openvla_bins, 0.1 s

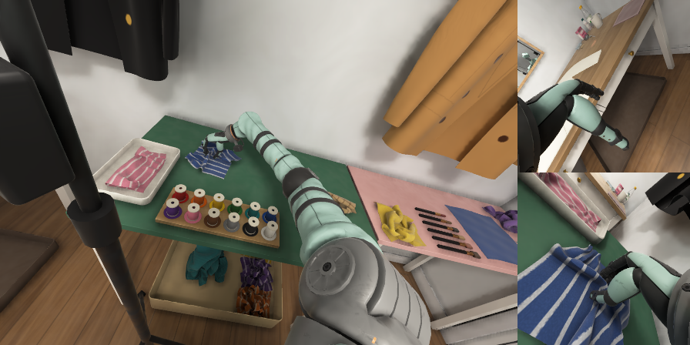R -183 -69 771, -36 70 62, -91 -42 -5, 18, tips 12 21 105, 18 52 105, 4 52 105. L -608 114 141, -26 73 63, 86 47 -19, 81, tips 13 10 103, 18 -89 104, 3 -89 105. Base. Head -55 30. Camera 498, 26 -73 -63

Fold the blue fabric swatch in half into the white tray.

127 127 128 128 128 128 5 128 127 128 128 127 128 128 127 128 128 128 128 128 128 128 255 128 128 128 128 128 128 128 128 128 128 128 128 128 128
